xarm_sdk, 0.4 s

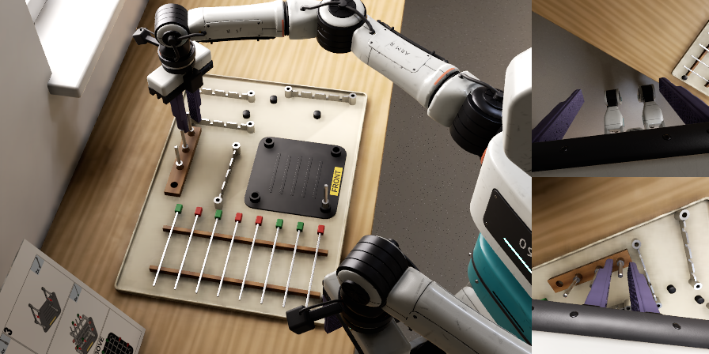R 427 -664 58, 0 0 -100, -93 -38 0, 26. L 441 24 263, 0 0 -100, 0 -100 0, 128. Camera 704 362 1260, -24 -55 -80, -90 44 -4
right.set_servo_cartesian([426.6, -664.3, 58.3, -179.8, 0.1, -67.8])
right.set_gripper_position(170)
left.set_servo_cartesian([441.0, 23.8, 263.0, 180.0, 0.0, 0.1])
left.set_gripper_position(850)

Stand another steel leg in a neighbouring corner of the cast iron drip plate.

right.set_servo_cartesian([427.2, -664.2, 58.2, -179.8, 0.1, -67.7])
right.set_gripper_position(0)
